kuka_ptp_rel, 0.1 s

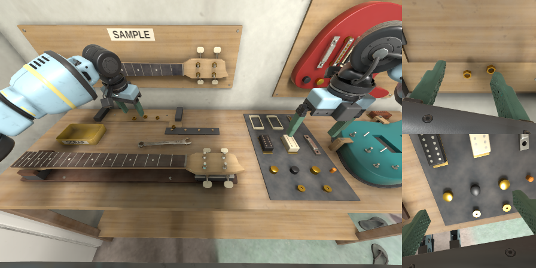R joints 130 58 -89 107 -80 100 50, 480 -309 1016, 0 0 -100, 0 -100 0, 110. L joints 113 37 -75 73 76 -90 21, 658 277 950, 20 0 -98, 22 97 5, 60. Torso joints 393. Base. Camera 200 0 1298, 69 0 -72, 1 -100 0

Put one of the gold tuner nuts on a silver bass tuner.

R: PTP_REL {A1 0.10, A2 -0.01, A3 0.06, A4 -0.03, A5 0.05, A6 0.08, A7 -0.01}
R: GRIP(109.1)
L: PTP_REL {A1 -0.09, A2 -2.57, A3 -0.40, A4 -5.53, A5 0.11, A6 0.89, A7 0.68}
